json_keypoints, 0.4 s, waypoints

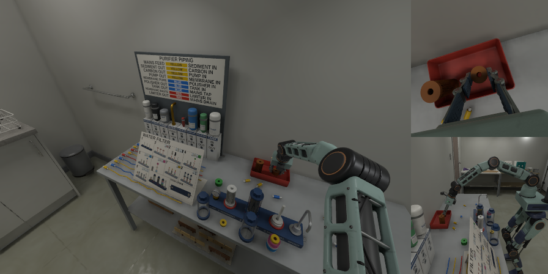R 784 83 62, 42 0 -91, 0 -100 0, 41. Base. Camera 0 174 741, 75 37 -55, 44 -90 0
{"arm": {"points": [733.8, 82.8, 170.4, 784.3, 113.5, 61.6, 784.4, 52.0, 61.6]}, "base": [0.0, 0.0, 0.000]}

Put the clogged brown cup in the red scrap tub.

{"arm": {"points": [732.7, 82.3, 140.3, 783.8, 106.2, 31.7, 783.8, 58.3, 31.8]}, "base": [0.1, 0.0, 0.000]}
